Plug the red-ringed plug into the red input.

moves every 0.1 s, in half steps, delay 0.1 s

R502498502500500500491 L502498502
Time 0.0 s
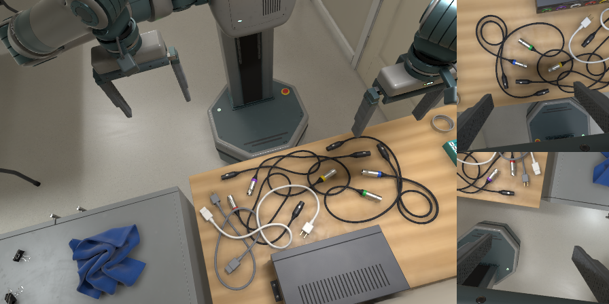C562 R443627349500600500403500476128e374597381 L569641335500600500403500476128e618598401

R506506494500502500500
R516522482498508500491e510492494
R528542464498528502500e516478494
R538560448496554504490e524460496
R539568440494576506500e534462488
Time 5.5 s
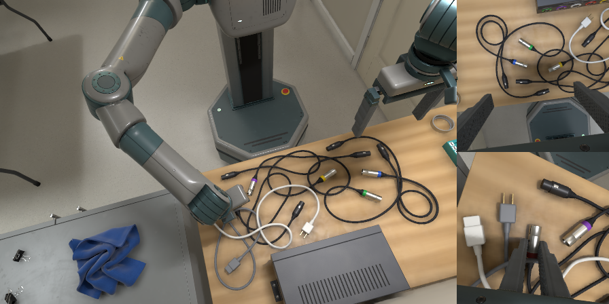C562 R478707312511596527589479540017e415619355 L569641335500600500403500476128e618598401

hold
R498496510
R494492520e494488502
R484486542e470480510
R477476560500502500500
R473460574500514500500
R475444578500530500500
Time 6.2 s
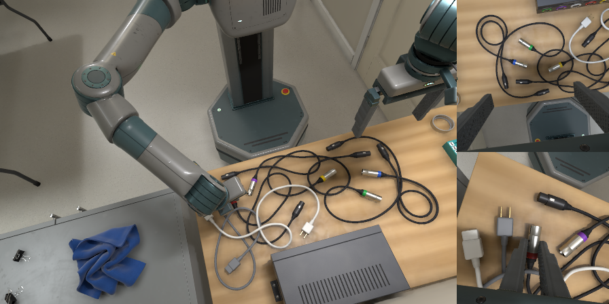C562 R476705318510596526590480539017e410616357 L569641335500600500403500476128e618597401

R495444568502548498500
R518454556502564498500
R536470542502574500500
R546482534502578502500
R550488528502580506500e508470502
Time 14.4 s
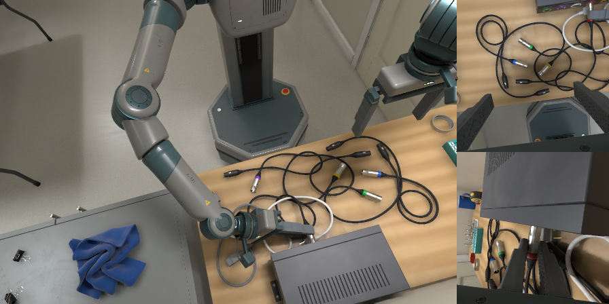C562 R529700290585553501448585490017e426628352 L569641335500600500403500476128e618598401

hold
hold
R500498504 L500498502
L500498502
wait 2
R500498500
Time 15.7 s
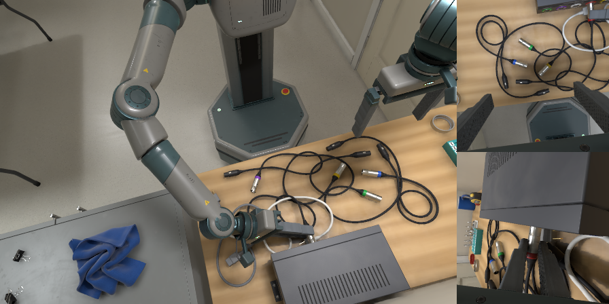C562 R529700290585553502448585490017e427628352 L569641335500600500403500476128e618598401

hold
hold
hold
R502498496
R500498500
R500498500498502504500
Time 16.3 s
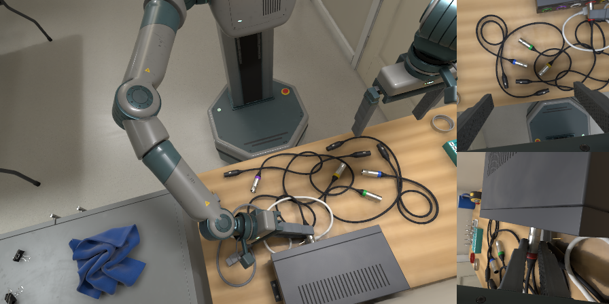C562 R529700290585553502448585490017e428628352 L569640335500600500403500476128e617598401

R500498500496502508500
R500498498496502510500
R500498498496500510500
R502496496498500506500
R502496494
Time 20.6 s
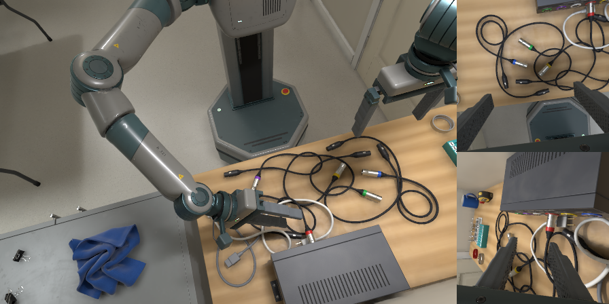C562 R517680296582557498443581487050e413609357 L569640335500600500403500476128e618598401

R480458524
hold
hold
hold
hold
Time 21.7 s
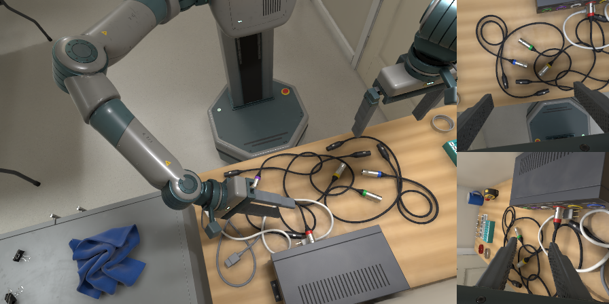C562 R513674299582557499443581487050e407601361 L569641335500600500403500476128e617598401

done
